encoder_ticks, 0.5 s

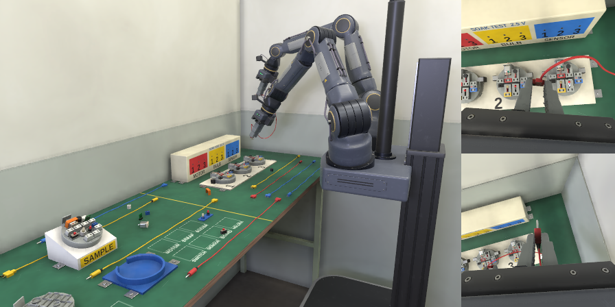R joints -29 24 -34 85 -15 48 15, 583 -270 334, 45 -10 -89, -20 -98 0, 10. L joints -58 59 -29 88 -24 29 47, 532 -90 162, 50 2 -86, -17 -98 -12, 18. Torso joints 535. Base. Camera -156 1398 483, 46 -85 -24, -88 -48 -1
1721,2322,1666,3011,1883,2589,2216,10,1384,2717,1721,3053,1780,2377,2586,18,535,0,0,2048

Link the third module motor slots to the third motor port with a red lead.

1821,2327,1741,2930,1958,2631,2016,1,1300,2925,1612,2984,1833,2231,2821,0,535,0,0,2048
